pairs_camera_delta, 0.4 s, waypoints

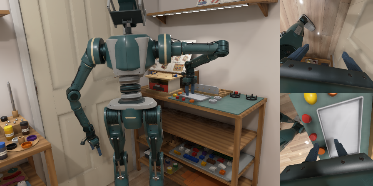R 367 0 1623, 7 96 28, 78 -22 59, 51. L -332 444 1693, 21 90 39, -62 -18 77, 110. Base. Camera 1387, -6 -96 -28

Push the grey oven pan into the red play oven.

R: position x=-2 y=+31 z=+7 rotation rx=-0.1 ry=-0.2 rz=+0.4 grip=-28 | L: position x=+0 y=+0 z=+0 | base forward=+0 left=+0 turn_left=+0.0
